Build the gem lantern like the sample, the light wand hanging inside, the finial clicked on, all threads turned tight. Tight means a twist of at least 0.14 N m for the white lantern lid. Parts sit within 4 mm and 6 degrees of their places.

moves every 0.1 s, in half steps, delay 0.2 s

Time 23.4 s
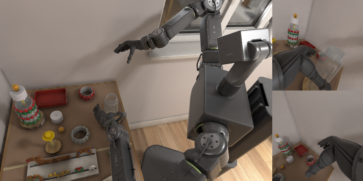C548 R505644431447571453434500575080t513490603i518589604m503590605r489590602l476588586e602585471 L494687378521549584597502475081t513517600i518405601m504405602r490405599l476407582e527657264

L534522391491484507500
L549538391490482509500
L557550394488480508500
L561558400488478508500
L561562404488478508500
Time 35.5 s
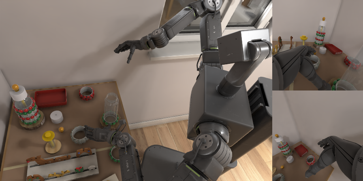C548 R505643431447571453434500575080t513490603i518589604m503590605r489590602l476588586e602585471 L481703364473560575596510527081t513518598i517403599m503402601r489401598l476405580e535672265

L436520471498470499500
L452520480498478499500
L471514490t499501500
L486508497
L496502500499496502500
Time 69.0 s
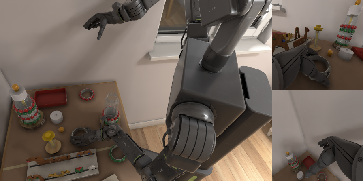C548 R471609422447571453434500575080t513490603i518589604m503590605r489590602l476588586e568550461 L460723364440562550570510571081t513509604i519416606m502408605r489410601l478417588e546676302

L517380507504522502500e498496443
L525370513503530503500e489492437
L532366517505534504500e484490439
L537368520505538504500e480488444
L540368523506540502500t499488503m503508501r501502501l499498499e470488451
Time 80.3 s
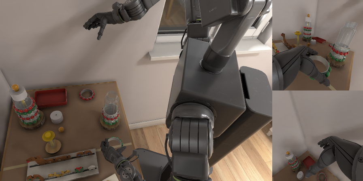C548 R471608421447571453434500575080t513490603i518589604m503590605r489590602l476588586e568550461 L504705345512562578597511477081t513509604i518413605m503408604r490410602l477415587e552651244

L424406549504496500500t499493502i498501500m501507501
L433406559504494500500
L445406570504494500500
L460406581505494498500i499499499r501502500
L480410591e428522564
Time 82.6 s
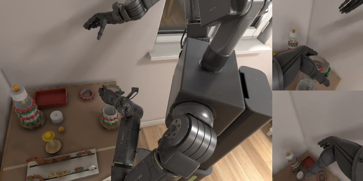C548 R471609421447571453434500575080t513490603i518589604m503590605r489590602l476588586e569550461 L498664392506554584599510487081t512509604i518413605m503408604r490410601l477415587e515665280

L499498480
L500498485
L500500489
hold
hold
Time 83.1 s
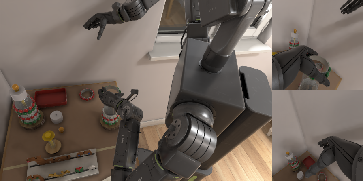C548 R471609421447571453434500575080t513490603i518589604m503590605r489590602l476588586e569550461 L497664390506554584599510487081t512509604i518413605m503408604r490410601l477415587e516664277

hold
L500520496
L499544493e512500487
L499568493e523504486
L500582496e529510488
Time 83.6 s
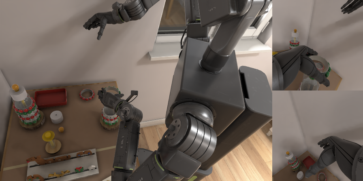C548 R471609421447571453434500575080t513490603i518589604m503590605r489590602l476588586e569550461 L497665389506554584599510487081t512509604i518413605m503408604r490410601l477415587e516663276

L503590497e535514493
L505592498e538516498
L505584498e534514501
L503576497e531512504
L502564496t498492502i497504502m500503501r499502501e524512505
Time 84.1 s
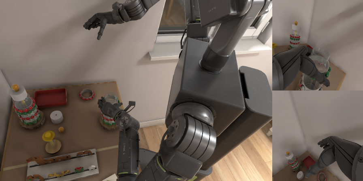C548 R471608421447571453434500575080t513490603i518589604m503590605r489590602l476588586e569550461 L497683388506554584599510487081t513510603i519410604m504408604r491410602l477415587e522666273

L501544498e517510505
L503526499e511506505
L503512499t499493502i500503501m500504501l500501500
Lt499491503i500505502m500507502l500503501
hold
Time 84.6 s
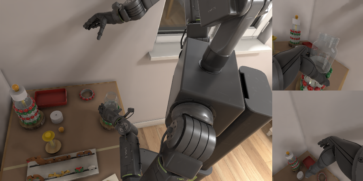C548 R471609421447571453434500575080t513490603i518589604m503590605r489590602l476588586e569550461 L497694388506554584599510487081t512509604i517411604m504409605r490411602l477415587e527668274

L500502500
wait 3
L501500498500500500500
Lt498490502m498505500r501502501
hold
hold
L502500501t499495502i500502501m500503501r500501500
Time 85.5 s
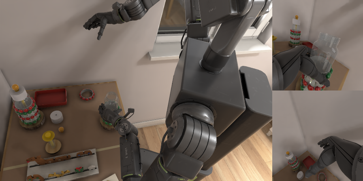C548 R471608421447571453434500575080t513490603i518589604m503590605r489590602l476588586e568550461 L497694388506554584599510487081t512510603i517411604m504410606r490412603l477417588e528668274

L502502501t501500500i500501500m501500500r499500500
Lt500502500i500499500m501499500r500499500l500499500
L502502501499498497500t500502499i500498499m500498499r500498499l500498499
Lt500501499i500497499m500497499r500497498l500497498
L501498498t500501499i500495497m500496498r500496498l500497498
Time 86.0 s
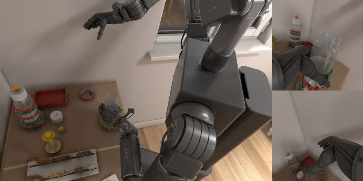C548 R471608421447571453434500575080t513490603i518589604m503590605r489590602l476588586e568550461 L497695388505554584599510487081t512513602i518411604m504410605r490411603l477417588e528668274

L499490491500500500500t499503498i499492495m500494497r500493496l500492495
L499478482t499504497i499492494m499495497l500493496
L498464469t499505496r499496498l500494496
L497454460t501502499i501498498r499498499l500497498
L496448453t501500500i501500500
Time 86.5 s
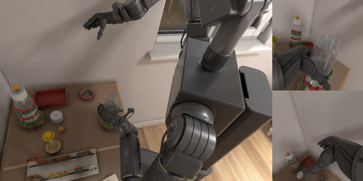C548 R471609421447571453434500575080t513490603i518589604m503590605r489590602l476588586e569550461 L497693387505554584599509488081t511518599i517403601m504403602r490404599l477408583e527667273

L490446451t503499500i501502501l500498499
L472444447496496498500t501499501e463456452
L449442446491492496500
L421448450487488495500t499500500
L398456458483484493500
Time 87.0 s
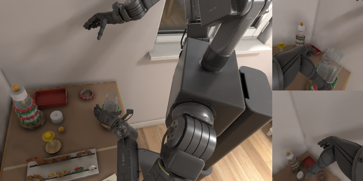C548 R471608421447571453434500575080t513490603i518589604m503590605r489590602l476588586e569550461 L494682376505555583599509489081t513518599i518404599m503403601r489403598l477405581e524661264

L384466467482482492500
L380472472480480492500e426454511
L386476477482482492500
L400478480483486493500
L423484483489490495500
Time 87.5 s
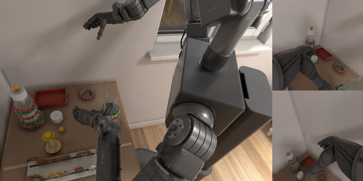C548 R471609421447571453434500575080t513490603i518589604m503590605r489590602l476588586e569550461 L471674368498565576600502500081t513518599i518404599m503403601r489403598l477405581e510651261

L444488488493494497500
L467492491496496498500
L483494495
L494496498497498501500
hold
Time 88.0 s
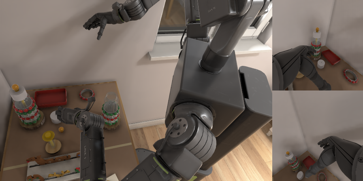C548 R471608421447571453434500575080t513490603i518589604m503590605r489590602l476588586e569550461 L457672366497570571600499506081t513518599i518404599m503403601r489403598l477405581e502645263

hold
L503500499500500500500
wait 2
R503502499 L501502498
R503510499e497512501 L501512498e497510501
R503526499e498526499 L503526499e497524501
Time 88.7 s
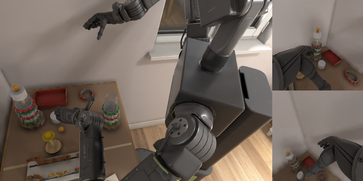C548 R471608421447571453434500575080t513490603i518589604m503590605r489590602l476588586e569550461 L456672365496571570600499506081t513518599i518404599m503403601r489403598l477405581e501645263

R503542499e498542499 L503542499e497540501
R501556498e495554502 L503556499e502552501
R501562498e492560503 L500562500e502558501
R503562499e494560504 L502562501e501558503
R503556499e497556503 L502556501e501556503
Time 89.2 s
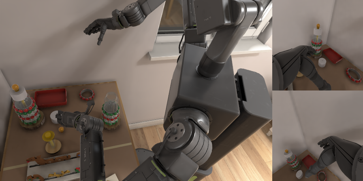C548 R471616421447571453434500575080t513490603i518589604m503590605r489590602l476588586e568556462 L456680365496571570600499506081t513518599i518404599m503403601r489403598l477405581e501650263

R503552499e497554501 L503552499e502554501
R503550499e498552499 L503550499e500552500
R503550499e498552499 L503550499e498552499
R503552499e498552499 L501552498e500552500
R503550499e498550499 L501550498e500552500
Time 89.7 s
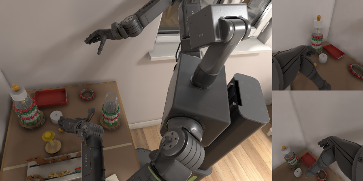C548 R471627421447571453434500575080t513490603i518589604m503590605r489590602l476588586e568568462 L456691365496571570600499506081t513518599i518404599m503403601r489403598l477405581e502662263

R503548499e499550497 L501548498e500550500
R503548499e498550499 L503548499e497552501
R503546499e499550497 L503546499e497550501
R503538499e504544495 L503538499e496546500
R501524498e503530493 L502522501e496532500
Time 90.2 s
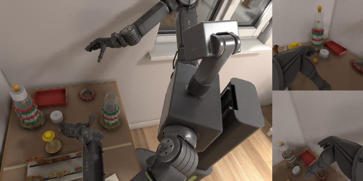C548 R471639421447571453434500575080t513490603i518589604m503590605r489590602l476588586e568579462 L456703365496571570600499506081t513518599i518404599m503403601r489403598l477405581e502673263

hold
hold
L501500498
hold
hold
L500496522502504501500i500499500m500500499r500499500
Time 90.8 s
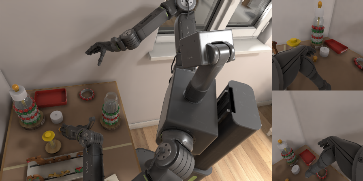C548 R471643421447571453434500575080t513490603i518589604m503590605r489590602l476588586e569585461 L456707365496571570600499506081t513518599i518404599m503403601r489403598l477405581e501679263

R503498499 L500490548503510503500
L497488581505520504500
L494490604507528505500e461504575
L491494617508534506500e457500584
L491498622510538506500e455494589
L490504624510538506500e457488593
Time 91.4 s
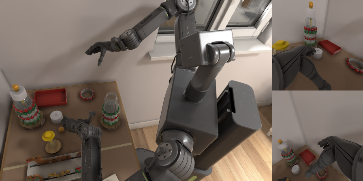C548 R471643421447571453434500575080t513490603i518589604m503590605r489590602l476588586e569585461 L455705377502569572600501497081t513518599i518403599m503403601r489402598l477405581e497681271

L492508624510540506500
L492512624511540505500
L493516622511538505500
L496518611511532505500
L497520596509526504500
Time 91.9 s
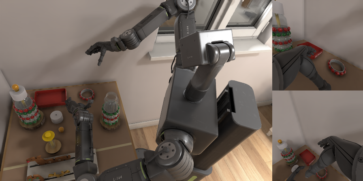C548 R471643421447571453434500575080t513490603i518589604m503590605r489590602l476588586e569585461 L454707403520565574595506469081t513518599i518403599m503403601r489402598l477405581e488678291

L499518571507520503500
L499518549506512502500
L498512525
L500508511502502501500
L501502503
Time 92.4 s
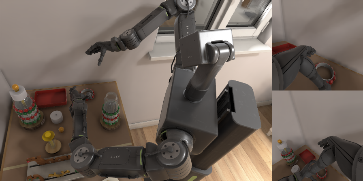C548 R471643421447571453434500575080t513490603i518589604m503590605r489590602l476588586e569585461 L454711423534560572587510452081t513518599i518403599m503403601r489402598l477405581e482669311

hold
hold
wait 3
L504498495
hold
hold
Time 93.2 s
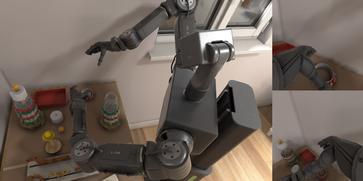C548 R471643421447571453434500575080t513490603i518589604m503590605r489590602l476588586e569585461 L454712425534560572586510451081t513518599i518403599m503403601r489402598l477405581e482667314

hold
hold
L510514508
L516528519
L522542526
L521546528499500502500
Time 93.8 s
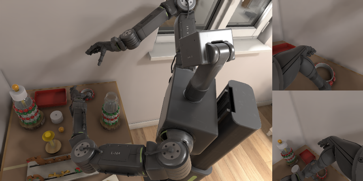C548 R471643421447571453434500575080t513490603i518589604m503590605r489590602l476588586e569585461 L454713425534560572586510451081t513518599i518403599m503403601r489402598l477405581e482668313

L518542525
L516536519
L514528514
L509520510
L505512504500500500500
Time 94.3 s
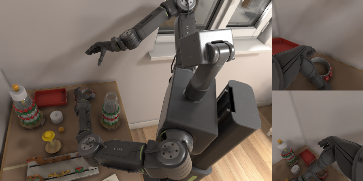C548 R471643421447571453434500575080t513490603i518589604m503590605r489590602l476588586e569585461 L458722430534560572586511451081t513518599i518403599m503403601r489402598l477405581e486673321

L504504502
hold
Lt500497502i500503502m500502502r500504502l500508506
Lt500492505i500508505m500508505r500510504l500509506
Lt500489505i500512505m500512504r500513504l500508506
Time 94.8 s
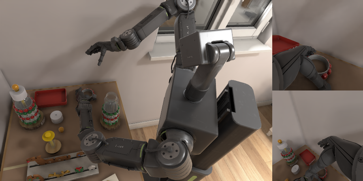C548 R471643421447571453434500575080t513490603i518589604m503590605r489590602l476588586e569585461 L458725432534560572586511451081t513518599i518403599m503403601r490402598l477405581e488673324

Lt500488504i500513504m500513503r499513503
Lt500496501i500501500m500499499r499506502
Lt500492502i499501500m500499499r498502501
Lt500490503i499502501m500499500l498500500
Li499504501m500502500r498503501
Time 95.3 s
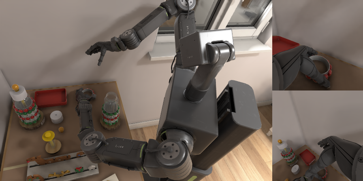C548 R471643421447571453434500575080t513490603i518589604m503590605r489590602l476588586e569585461 L458724432533560572586511451081t512511603i518412604m503411605r491411601l478413586e488673324

Lt500493502i499505502m500504501
hold
L505502498
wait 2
L505488498
L505472498
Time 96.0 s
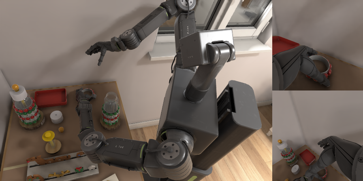C548 R471643421447571453434500575080t513490603i518589604m503590605r489590602l476588586e568585461 L458724432533560572586512451081t513509604i518410604m503409604r491410601l478414587e488673324

L506442496
L508412492501502498500e478484463
L514388482503504499500t499494501i500501500m502505501r501504501l500499500e470472451
L521374474e466462445
L529368466503506499500e469460440
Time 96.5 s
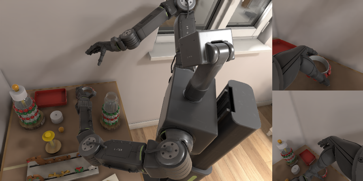C548 R471644421447571453434500575080t513490603i518589604m503590605r489590602l476588586e569585461 L458717432534560572586510450081t513509604i518413605m502409604r489410601l477415587e486673320

L535368462503506497500t498492502i499503501m501507501r501504501e471458440
L542368457503508497500t499489503i499506502m501510502l500504502e473456439
L546372452503508497500e475452440
L551376445503508497500e478448439
L555382440503508497500t499487503i499501500m501508501r501504501e482448439
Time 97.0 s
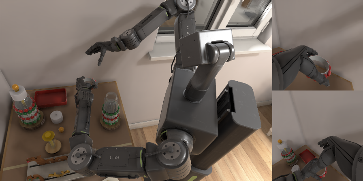C548 R471643421447571453434500575080t513490603i518589604m503590605r489590602l476588586e569585461 L463693426536559572585510448081t512508604i518414605m503410605r490411601l477414587e480666308

L560388434503508497500l500498499e487452436
L566396430503508497500e492456436
L571406421503508497500e497460429
L578420415503508497500t498488502r502504501l500496498e503466425
L586444408502508496500e511478420
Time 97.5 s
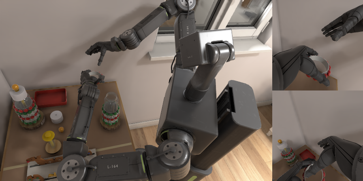C548 R471643421447571453434500575080t513490603i518589604m503590605r489590602l476588586e569585461 L475666413541557571583510445081t512509604i518416606m503409605r490410601l477416588e477656294

L589472405502508496500e521496413
L581506412502508496500t499490502m501511501r501505501e528512421
L569534427e532526429
L548546451e528530449
L529546471501504498500
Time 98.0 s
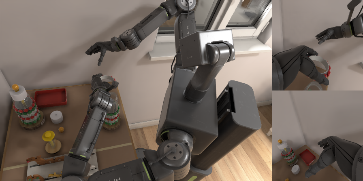C548 R471643421447571453434500575080t513490603i518589604m503590605r489590602l476588586e569585461 L492655395545555571580510441081t511507604i518416606m503409605r490410601l477412586e480653278

L514532486
L507520494
Lt501489502m501509501
hold
hold
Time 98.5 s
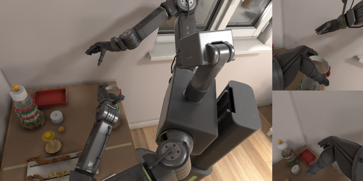C548 R471643421447571453434500575080t513490603i518589604m503590605r489590602l476588586e569585461 L498663388547554570579510440081t511508604i518416606m503410605r490410601l477412586e484658270

hold
hold
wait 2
Lt498490502m501510501r501505501
hold
hold
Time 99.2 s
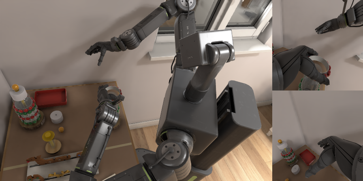C548 R471643421447571453434500575080t513490603i518589604m503590605r489590602l476588586e569585461 L498663388547554570579509440081t513507604i518416606m503410605r490410601l477412586e484658270

L499514497506500496500
L496532494511500494500
L496554494512500492500
L496570494509500493500
L500578496
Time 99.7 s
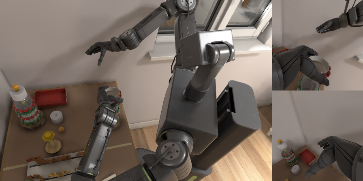C548 R471643421447571453434500575080t513490603i518589604m503590605r489590602l476588586e569585461 L498666388548550572579510440081t512508604i518416606m503410605r490411601l477412586e486661269

L501580498
L503574499
L503564499
L503550499
L501538498e509512499
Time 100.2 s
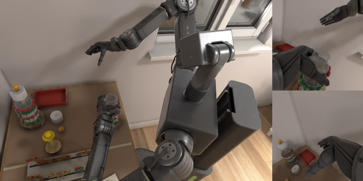C548 R471643421447571453434500575080t513490603i518589604m503590605r489590602l476588586e569585461 L497682388550547573579510440081t512508604i518416606m503410605r490411601l477412586e492670267

L501524498e504506500
Le503502499
L501506498
hold
hold
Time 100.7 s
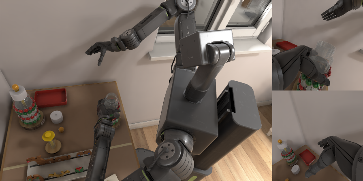C548 R471643421447571453434500575080t513490603i518589604m503590605r489590602l476588586e569585461 L497688388550547573579510440081t513509604i518413605m504411605r491412602l477412586e494673266

hold
L501498498
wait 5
Lt496488502m500508500
hold
Lt497492502i500503501m500505501r501502501
Lt500498500i500501500m500501500r500501500
L501502498t501500500i500499500m500499500r500499500
Lt501500500i500498500m500499499r500499500l500498499
Lt500501500i500498500m500498499r500497500l500497498
